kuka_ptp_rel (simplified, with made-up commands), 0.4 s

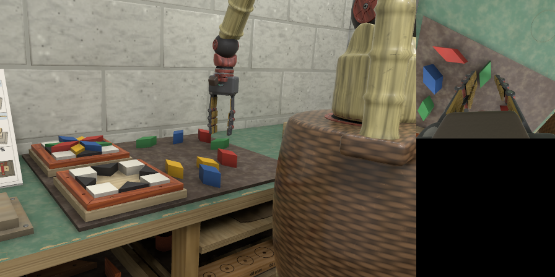R joints 23 30 33 80 1 36 49, 619 -241 939, -1 1 -100, -95 -30 0, 47. Torso joints 343. Base. Camera -138 673 1186, 65 -73 -23, -74 -67 5

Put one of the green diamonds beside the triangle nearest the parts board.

PTP_REL {A1 -0.18, A2 -0.06, A3 0.06, A4 0.11, A5 -0.01, A6 -0.11, A7 0.18}
